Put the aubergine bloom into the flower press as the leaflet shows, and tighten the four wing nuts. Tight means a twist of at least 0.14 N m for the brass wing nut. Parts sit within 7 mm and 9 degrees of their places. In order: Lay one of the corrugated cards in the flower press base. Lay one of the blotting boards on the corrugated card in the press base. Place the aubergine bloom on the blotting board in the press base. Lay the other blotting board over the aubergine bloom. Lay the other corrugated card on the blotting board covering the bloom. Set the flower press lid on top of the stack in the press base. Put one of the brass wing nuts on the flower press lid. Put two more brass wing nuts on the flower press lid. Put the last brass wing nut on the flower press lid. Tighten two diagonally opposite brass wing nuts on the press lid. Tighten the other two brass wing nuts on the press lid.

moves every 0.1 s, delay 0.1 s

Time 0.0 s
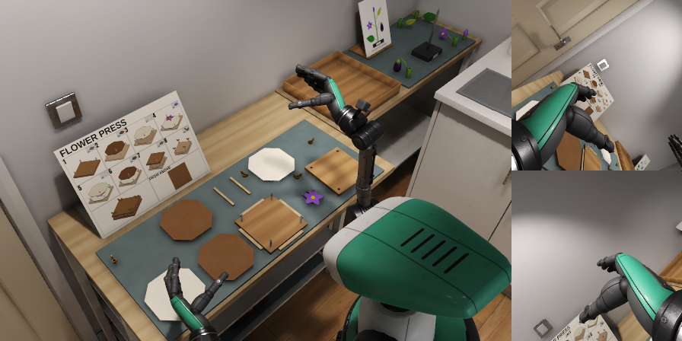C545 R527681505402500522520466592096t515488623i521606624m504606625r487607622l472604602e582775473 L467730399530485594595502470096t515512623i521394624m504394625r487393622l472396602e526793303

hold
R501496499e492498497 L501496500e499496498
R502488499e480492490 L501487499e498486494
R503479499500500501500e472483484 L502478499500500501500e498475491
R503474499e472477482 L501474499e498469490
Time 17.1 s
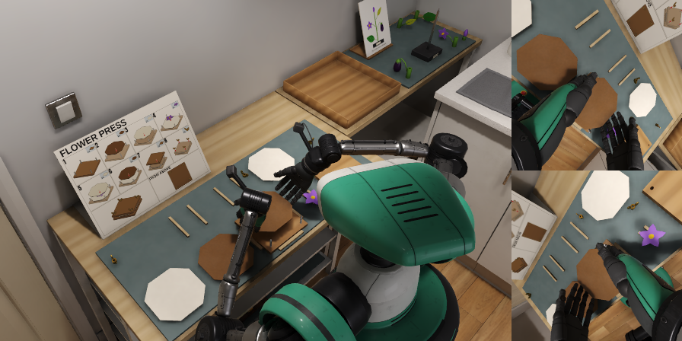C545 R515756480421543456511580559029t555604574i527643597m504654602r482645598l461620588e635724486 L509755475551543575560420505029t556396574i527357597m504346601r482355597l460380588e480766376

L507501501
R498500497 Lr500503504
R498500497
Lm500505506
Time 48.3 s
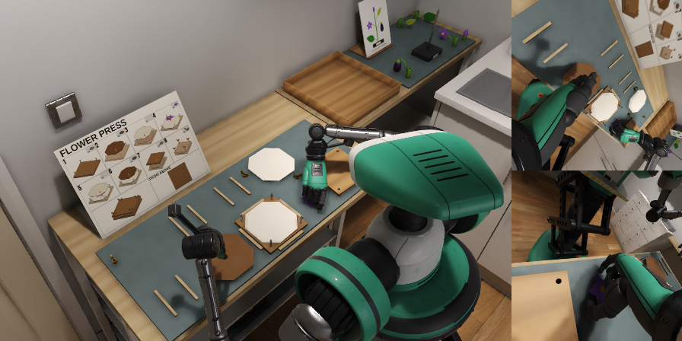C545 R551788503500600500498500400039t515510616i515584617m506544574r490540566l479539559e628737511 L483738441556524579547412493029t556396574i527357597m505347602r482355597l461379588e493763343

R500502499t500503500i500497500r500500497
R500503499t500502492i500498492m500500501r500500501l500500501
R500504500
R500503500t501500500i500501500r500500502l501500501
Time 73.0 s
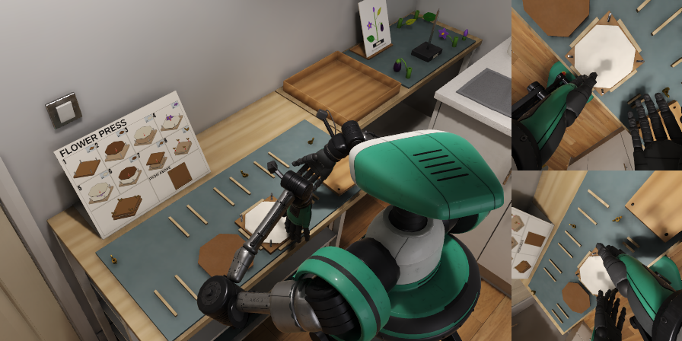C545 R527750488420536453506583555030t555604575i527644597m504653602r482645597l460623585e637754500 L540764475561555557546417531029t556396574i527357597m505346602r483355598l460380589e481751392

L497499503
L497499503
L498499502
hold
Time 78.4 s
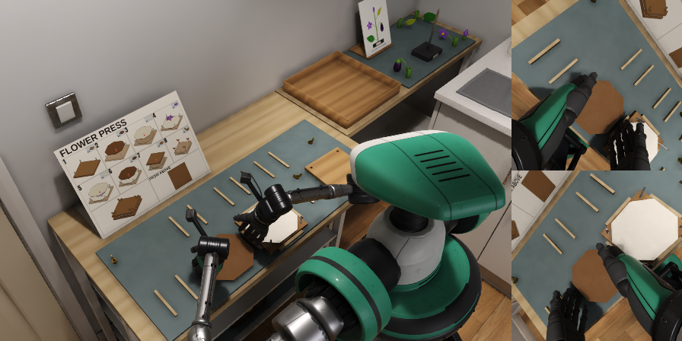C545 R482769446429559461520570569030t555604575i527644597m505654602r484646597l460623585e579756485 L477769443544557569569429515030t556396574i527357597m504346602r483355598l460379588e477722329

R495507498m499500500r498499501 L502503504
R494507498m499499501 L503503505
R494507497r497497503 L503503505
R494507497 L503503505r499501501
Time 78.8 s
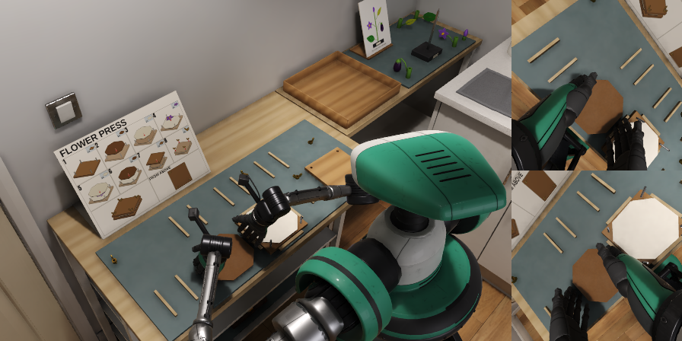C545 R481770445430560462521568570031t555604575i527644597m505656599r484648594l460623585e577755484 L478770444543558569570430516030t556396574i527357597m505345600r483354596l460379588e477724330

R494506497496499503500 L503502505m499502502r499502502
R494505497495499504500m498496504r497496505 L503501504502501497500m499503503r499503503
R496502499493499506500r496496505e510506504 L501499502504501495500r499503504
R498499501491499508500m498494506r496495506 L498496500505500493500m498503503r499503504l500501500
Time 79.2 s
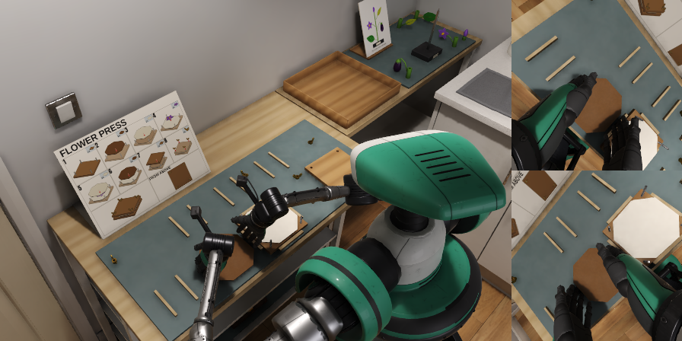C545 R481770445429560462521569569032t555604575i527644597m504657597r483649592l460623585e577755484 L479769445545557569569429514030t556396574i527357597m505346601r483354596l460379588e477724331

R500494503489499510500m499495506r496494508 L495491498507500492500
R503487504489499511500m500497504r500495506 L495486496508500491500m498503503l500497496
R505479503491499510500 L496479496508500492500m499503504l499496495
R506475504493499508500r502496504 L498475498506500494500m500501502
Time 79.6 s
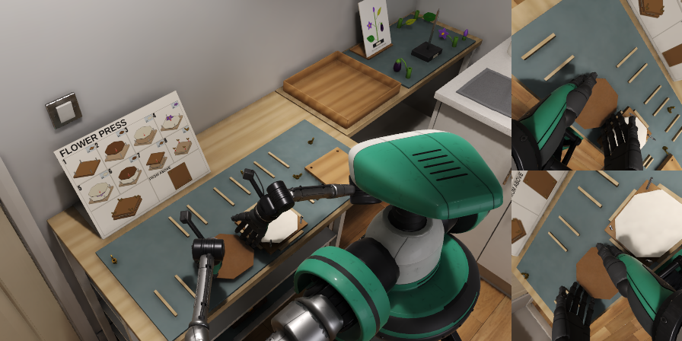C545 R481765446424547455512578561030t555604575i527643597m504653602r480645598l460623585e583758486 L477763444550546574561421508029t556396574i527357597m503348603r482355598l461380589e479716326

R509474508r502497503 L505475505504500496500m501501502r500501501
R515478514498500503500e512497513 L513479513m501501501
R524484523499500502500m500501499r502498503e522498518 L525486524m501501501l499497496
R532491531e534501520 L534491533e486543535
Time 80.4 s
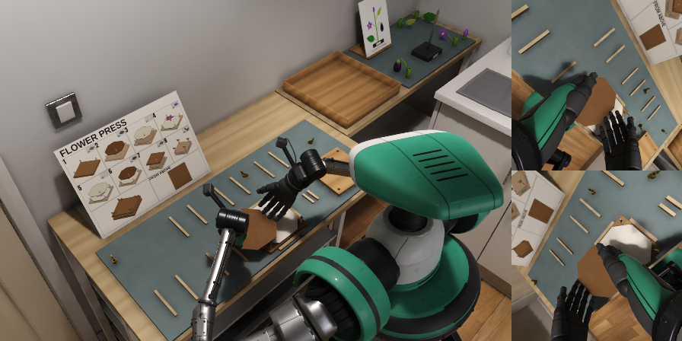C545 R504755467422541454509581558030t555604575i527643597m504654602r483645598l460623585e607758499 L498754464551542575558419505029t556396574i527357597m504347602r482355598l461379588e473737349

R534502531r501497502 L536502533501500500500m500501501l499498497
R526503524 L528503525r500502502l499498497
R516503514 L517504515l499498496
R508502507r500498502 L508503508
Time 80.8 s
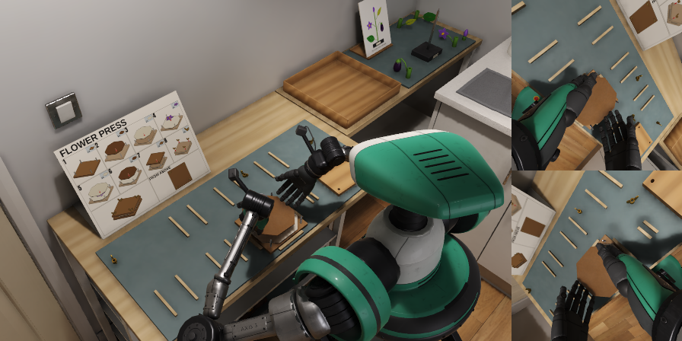C545 R515756478422541454509581557030t555604575i527643597m504654602r483645597l460623585e623757501 L509755474551542575559419505029t556396574i527357597m504347602r483356597l461379588e473745365

Rm500499500r500499502 L503502503l499497495
R500500500 Ll499498495
R500500500500500500500m500499501r500498503
Rr500500501 Lr499501502l500500499
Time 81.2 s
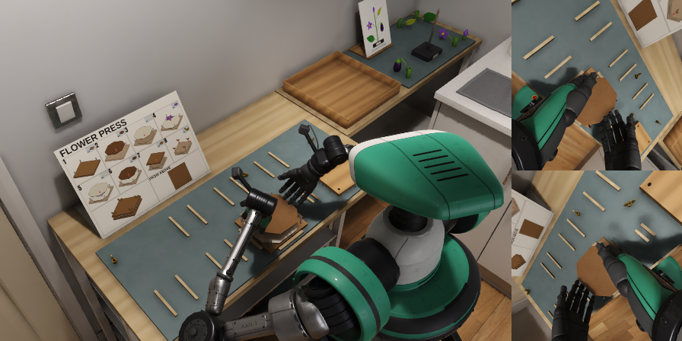C545 R515757478422541453509581558030t555604575i527643597m504655600r483644598l460623585e624757501 L510756475551542575558419505029t556396574i527357597m504347603r483356598l460377584e474746367

Rm500499501r499501499 Lm500500499l501501501
Rm500498503 Lr500501502l500500502
Rr500502497 Lm500499499r500499500l500500501
Rr500502497
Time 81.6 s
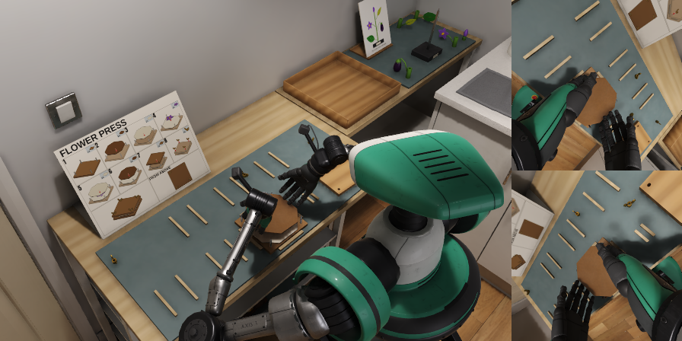C545 R516757478422541454509581558030t555604575i527643597m504653602r482643600l460623585e624757501 L510756475551541575558419505029t556396574i527357597m504347602r482356599l460377585e474746366

Rm500499500 Lr500499499
Rm500501499 Lr500500499
R500500499 L500500499
hold
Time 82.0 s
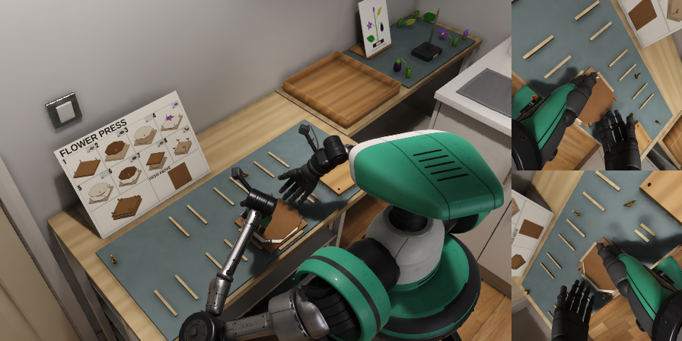C545 R516757478422541453509581558030t555604575i527643597m504654602r483642601l460623585e624757501 L510756475551541575558419505029t556396574i527357597m504347602r482356598l460377585e474746366

R500502497 L500502498500501500500
R500503497500501500500 L500503497
R500505496 L500506496500501500500
R500508497500501500500 L500507497
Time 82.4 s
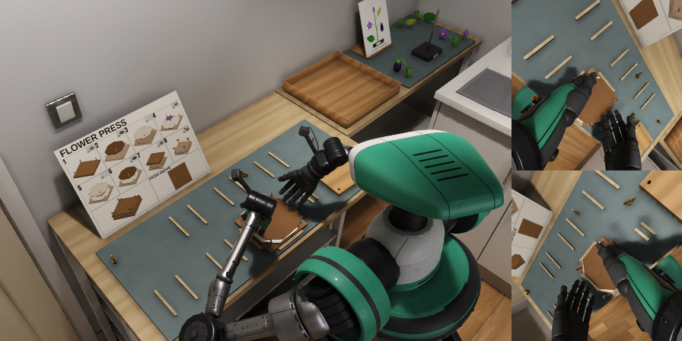C545 R515758477421541454509581557030t555604575i527643597m504654602r483642601l460623585e624757500 L510757474552541575558419504029t556396574i527357597m504347602r482355597l460377585e474746365

R500509498 L499509498
R500508499 L499508498
R501506500 L498506498
R501504500 L497503497
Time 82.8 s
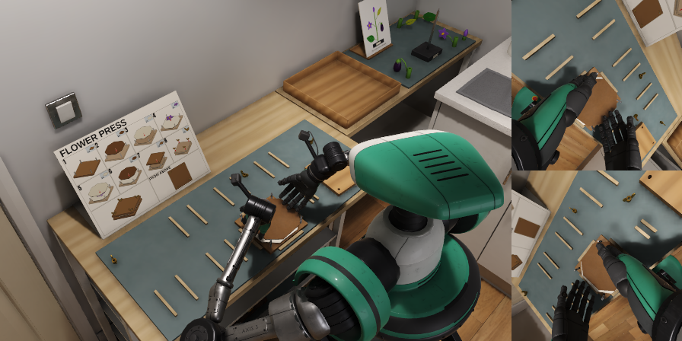C545 R515761477421541454509581557030t555604575i527643597m504654602r483642601l460623585e625758499 L510760473552541575558419504029t556396574i527357597m504347602r482355597l460377585e474746362

R501501501 L497501497
R501500501 L497500497
R502499502 L497500497
R503499503501500499500 L497500497499500501500
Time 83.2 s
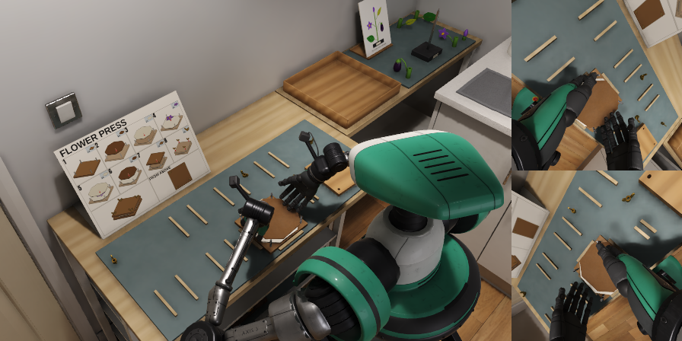C545 R516762477421541455509581557030t555604575i527643597m505654602r483642601l460623585e626758499 L508761472552541575558419504029t556396574i527357597m504347602r482355597l460377585e474746360

R504497504502500498500 L498498498498500502500
R504495505 L499495500498500502500
R504492506500499500500 L500491502500500500500
R504489506497499503500 L500488503503499497500
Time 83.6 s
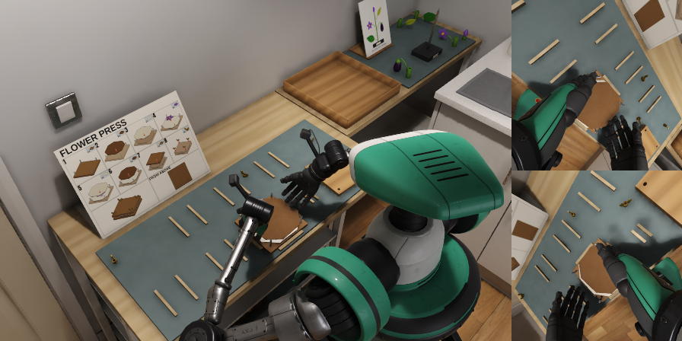C545 R518760479422543455510580559030t555604575i527643597m504654602r483642601l460623585e627757500 L508759472551543574560420505029t556396574i527357597m504347602r482355597l460377585e474745362

R503486504495499506500 L500486501505499494500
R503486502493499508500e516498499 L501486499507499492500
R502488501493499508500 L500488499508499492500
R502492501494500507500 L500492499507500493500
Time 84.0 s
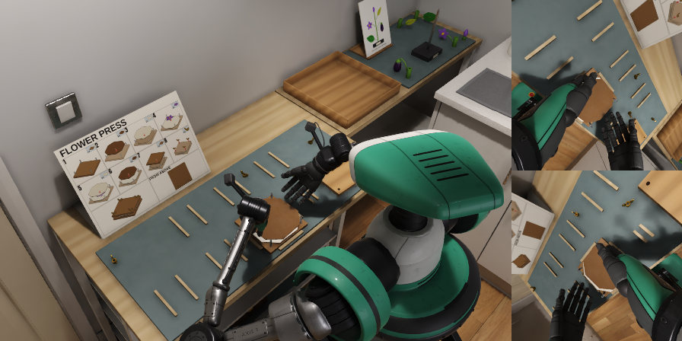C545 R519754480419532451502586552030t555604575i527643597m504654602r483642601l460623585e632756500 L508753472554532578552415499029t556396574i527357597m504347602r482355597l460377585e474745358

R501496500496500504500 L500496499
hold
R500499500
hold
hold
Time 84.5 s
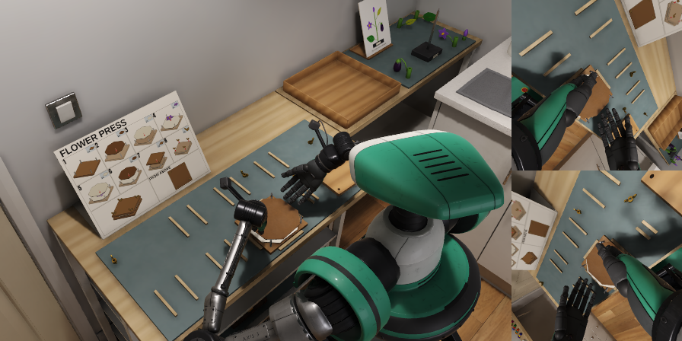C545 R519753480418527450499587549030t555604575i527643597m504654602r483642601l460623585e634757499 L508752472555527579549413496029t556396574i527357597m504347602r482355597l460377585e474745356

R499500501500500498500 L499499498
R498500502499500494500 L496498496499500501500e497493495
R496500503498499489500 L492497493498500502500
R495500503497498484500 L489496490498500502500
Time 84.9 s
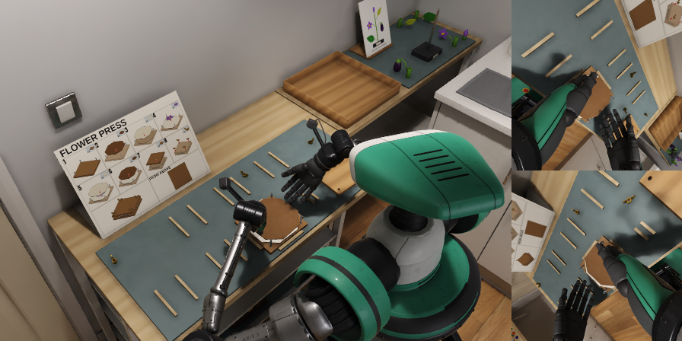C545 R518753481420532449505588547030t555604575i527643597m504654602r483642601l460623585e629756501 L506751471555529578550414497029t556396574i527357597m504347602r482355597l460377585e474742354

R495500504497498481500 L487496488497500503500
R495501504498498480500 L486495488497500503500
R495505503498498482500 L488495489497500503500
R496509503498498485500 L490496491498500502500
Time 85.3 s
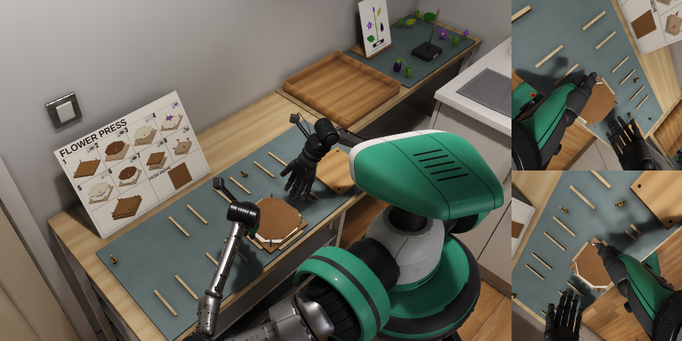C545 R517755482433550445527585545030t555604575i527643597m504654602r483642601l460623585e615751505 L501750466553534577553416501029t556396574i527357597m504347602r482355597l460377585e473738350

R498514502499499491500 L494498494499501502500
R499518501500499495500 L497499497
R500518500500500498500
R500514500
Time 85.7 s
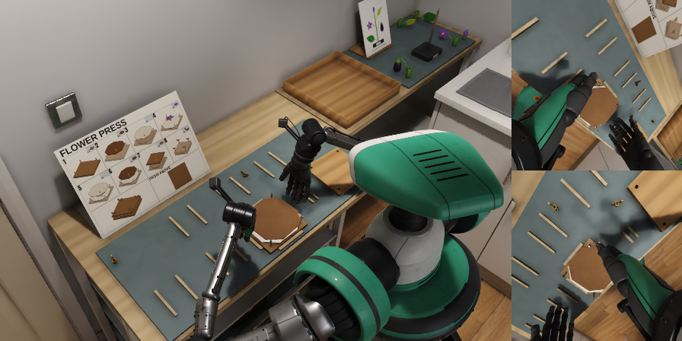C545 R516762483439555444535583544030t555604575i527643597m504654602r483642601l460623585e612751504 L499749464553536576555416501029t556396574i527357597m504347602r482355597l460377585e473737348

R500509500
R500505499
R499501498
R497500497
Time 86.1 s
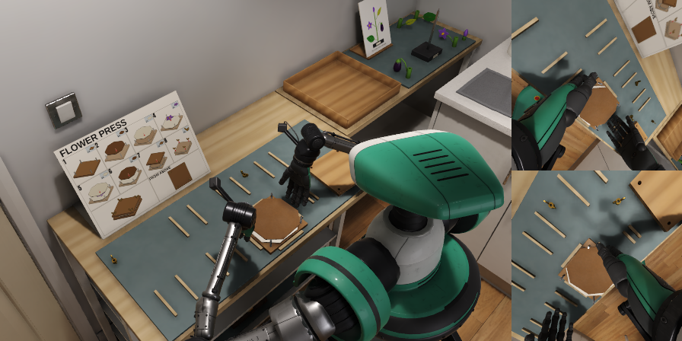C545 R516764483438555444535583544030t555604575i527643597m504654602r483642601l460623585e613752504 L499749464553536576555416501029t556396574i527357597m504347602r482355597l460377585e473737348

R496499497
R496500497
R496500496
R496500496
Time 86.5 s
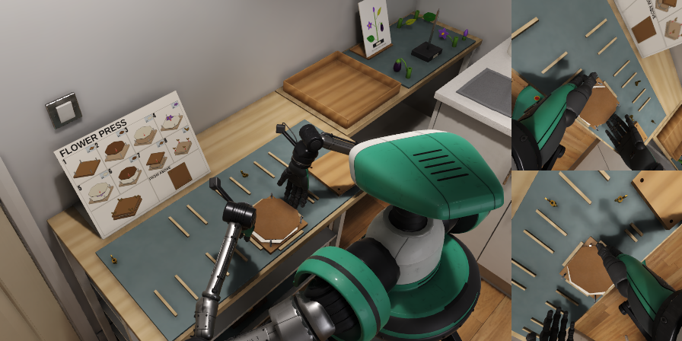C545 R514764481438555444535583544030t555604575i527643597m504654602r483642601l460623585e611753503 L499749464553536576555416501029t556396574i527357597m504347602r482355597l460377585e473737348

R497499497
R498499498
hold
R501499500
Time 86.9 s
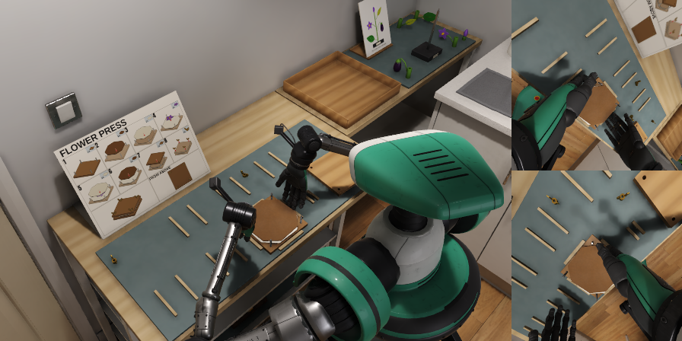C545 R513764480438555444535583544030t555604575i527643597m504654602r483642601l460623585e610753503 L499749464553536576555416501029t556396574i527357597m504347602r482355597l460377585e473737348

R502495501
R502490502
R502484501500500501500
R502480500500500503500 L502500501
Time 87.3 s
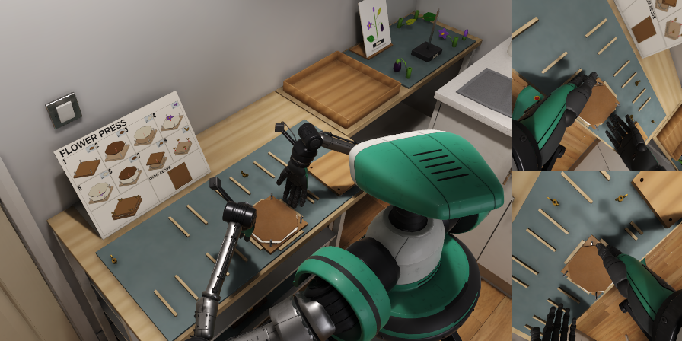C545 R514761481438555444534583544030t555604575i527643597m504654602r483642601l460623585e610752504 L499749464554536576555416501029t556396574i527357597m504347602r482355597l460377585e473737348

R504480499501500507500 L505501504501500499500
R506485499502501512500 L509502507502500497500
R508491499503502516500 L512504509502500497500
R509496498503502519500 L514504510503500497500
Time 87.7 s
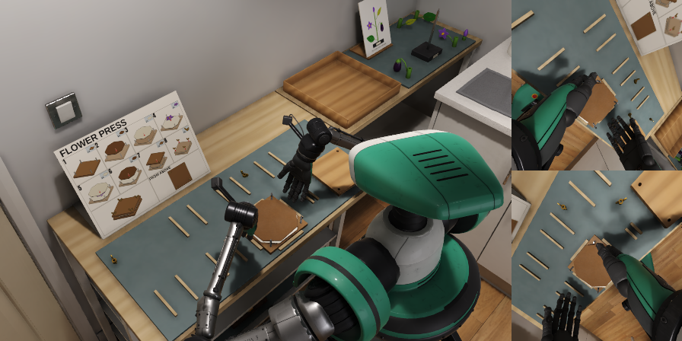C545 R516754481430547446522586546030t555604575i527643597m504654602r483642601l460623585e616753504 L502750467555533577553415499029t556396574i527357597m504347602r482355597l460377585e473739351

R510498498502502520500 L514504511503500497500
R510499498502502518500 L513503510503499497500
R508500499502502514500 L510503507502499497500
R505500499502501510500e523501495 L507502505502500498500
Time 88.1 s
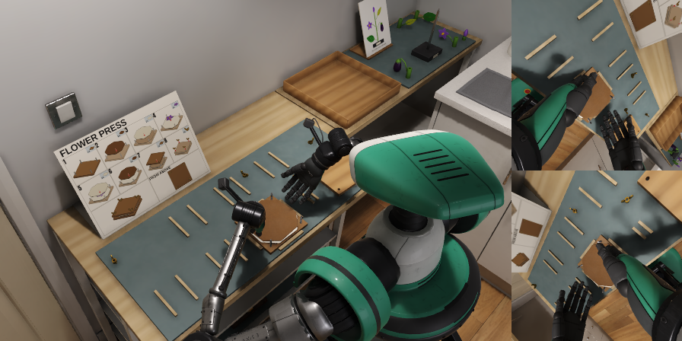C545 R519753480419530450502587548030t555604575i527643597m504654602r483642601l460623585e631757500 L508752471555528579549413496029t556396574i527357597m504347602r482355597l460377585e474743354

Re512499498
hold
hold
hold
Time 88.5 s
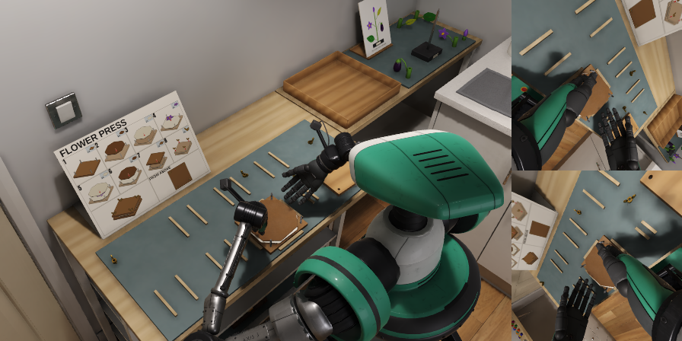C545 R519753480418527450499587549030t555604575i527643597m504654602r483642601l460623585e635756499 L508752471556526579548413495029t556396574i527357597m504347602r482355597l460377585e474744355

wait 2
R499500499 L499500499 B500499500
R498500497 L497500498 B500497500
R496500496 L496499496 B500495500
R495499495 L495499495 B500492500
R494499495 L494500494 B500490500
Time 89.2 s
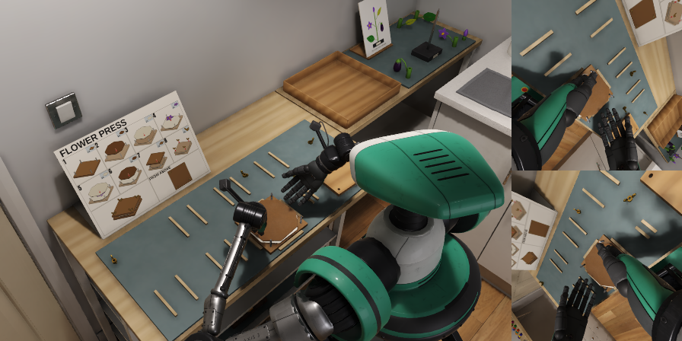C545 R519753480418527450499587549030t555604575i527643597m504654602r483642601l460623585e634757500 L508752471556526579548413495029t556396574i527357597m504347602r482355597l460377585e476743354

R492500493 L493500493 B500488500
R491500492 L491500492 B500487500
R490500490 L489500490 B500486500
R489499489 L489500489 B500485500
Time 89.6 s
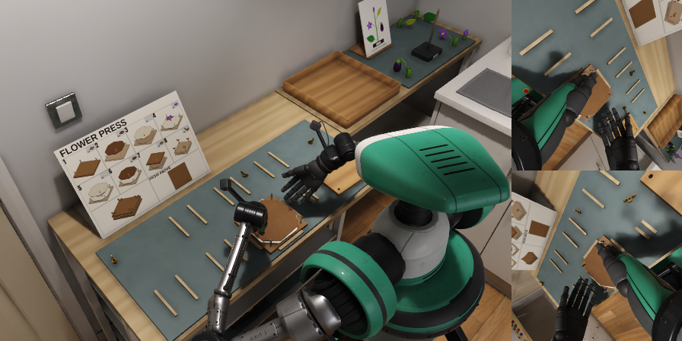C545 R519753480418527450499587549030t555604575i527643597m504654602r483642601l460623585e632759504 L508752471556526579548413495029t556396574i527357597m504347602r482355597l460377585e480740352

R488499489 L489499489 B500484500
R488500489 L488500489 B500483500
R488500489 L488500489 B500483500
R488500489 L488500489 B500483500
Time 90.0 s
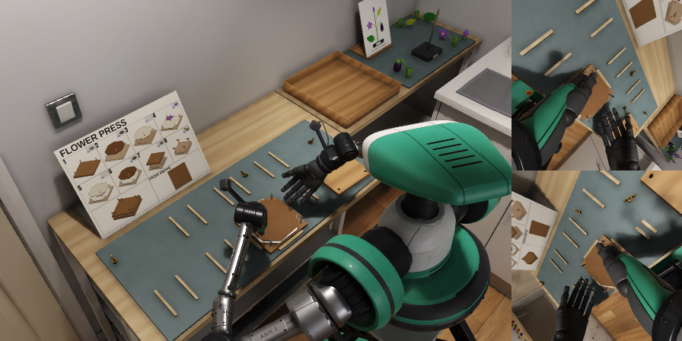C545 R519753480418527450499587549030t555604575i527643597m504654602r483642601l460623585e630760507 L508752471556526579549413495029t556396574i527357597m504347602r482355597l460377585e485735350

R488499489 L488500489 B500483500
R489499489 L488500489 B500484500
R490500490 L490500490 B500486500
R491500491 L490499491 B500487500
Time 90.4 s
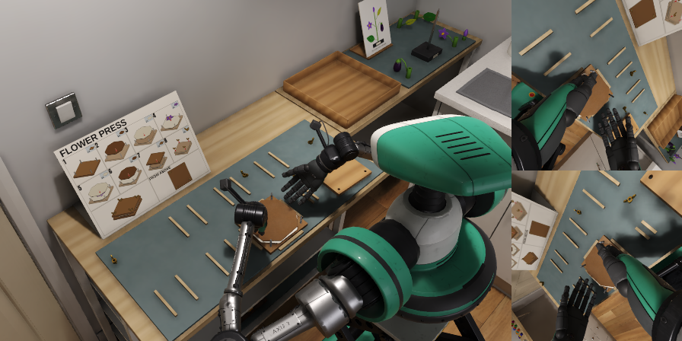C545 R519753480418527450499587549030t555604575i527643597m504654602r483642601l460623585e629761510 L508752471556526579549413495029t556396574i527357597m504347602r482355597l460377585e491730348

R491499492 L491500491 B500488500
R493499493 L492500493 B500490500
R495500495 L495500495 B500492500
R496500496 L496500496 B500494500
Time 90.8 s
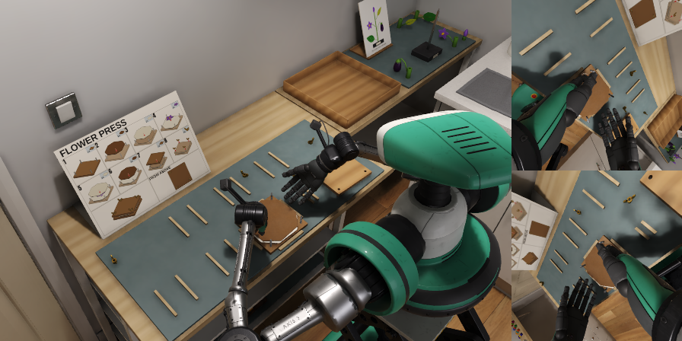C545 R520753480418527450499587549030t555604575i527643597m504654602r483642601l460623585e628762512 L508752471556526579549413495029t556396574i527357597m504347602r482355597l460377585e495725348

R497500497
hold
L499500499
hold
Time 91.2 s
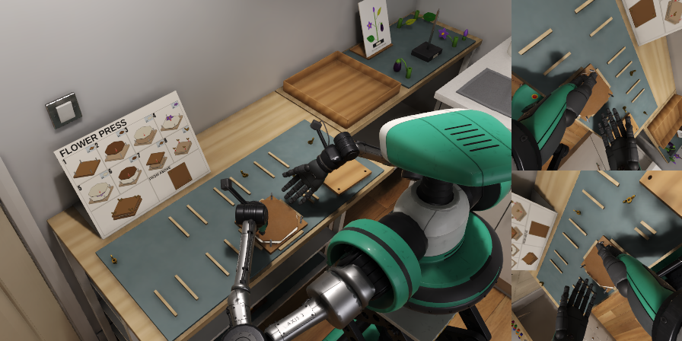C545 R519753480418527450499587549030t555604575i527643597m504654602r483642601l460623585e628762512 L508752472556526579549413495029t556396574i527357597m504347602r482355597l460377585e496724347

hold
hold
R505500504 L504499504
R510500509 L509499509
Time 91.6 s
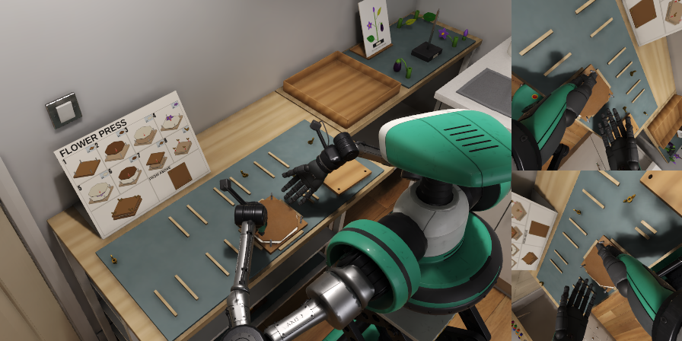C545 R519753480418527450499587549030t555604575i527643597m504654602r483642601l460623585e629762513 L508752471556526579549413495029t556396574i527357597m504347602r482355597l460377585e495725348

R519500518 L517499516
R527499526500501500500 L524500523500501500500
R536499533 L531499530
R541500538500501500500e555486507 L535499534500501500500
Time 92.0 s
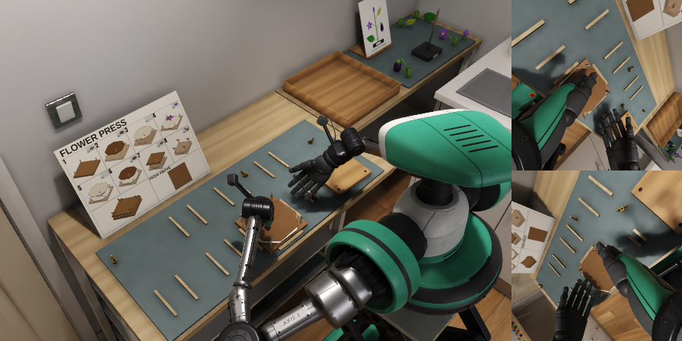C545 R528753488417527451499587549030t555604575i527643597m504654602r483642601l460623585e642760515 L516752478557526578548413494029t556396574i527357597m504347602r482355597l460377585e493737359

R542500540500501500500e559480505 L536498536500501500500
R542500540500501500500 L536499536500501500500
R542500539500501500500 L537499536500501500500
R543500539500501500500 L537500535500501500500
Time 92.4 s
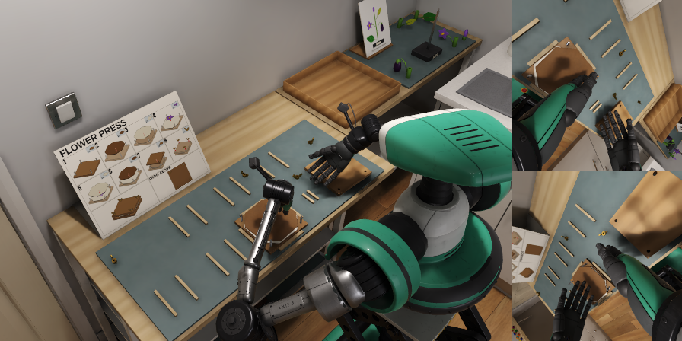C545 R545753504416527452500587549030t555604575i527643597m504654602r483642601l460623585e666751515 L530752493558527577548413494029t556396574i527357597m504347602r482355597l460377585e494748381

R542500539500501500500 L536499535500501501500
R542500540 L536499535500501501500e510507551
R542499540500501500500e535484480 L536499536500501500500e512503549
R541499539e523502477 L536500535
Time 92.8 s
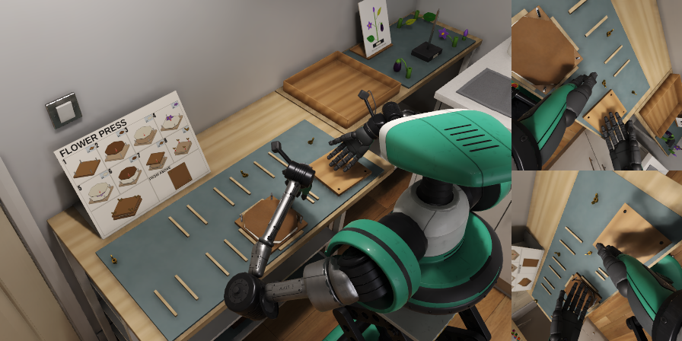C545 R562753520416527453501587549030t555604575i527643597m504654602r483642601l460623585e684740510 L545752508559527576549413493029t556396574i527357597m504347602r482355597l460377585e498752402

R539502537500502500500 L534501533500501500500
R536505534 L531504529
R529508527 L523507522500501500500
R520510519 L516510515
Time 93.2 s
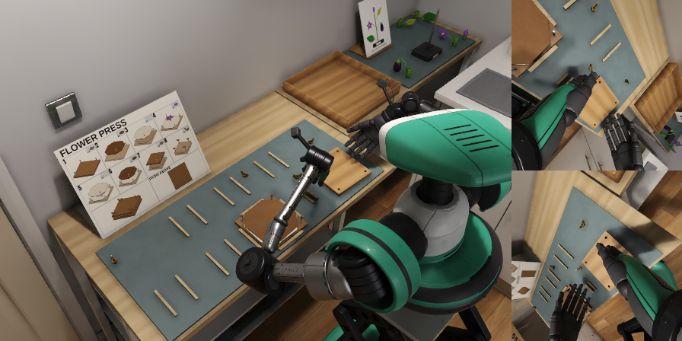C545 R577754535415526455501587549030t555604575i527644597m504654602r483642601l460623585e689745501 L558753521560527575548413493029t556396574i527357597m504347602r482355597l460377585e506753417

R510511510 L508510508
R503509503 L503508503e506507501
R500505500 L500504500e504506499
hold
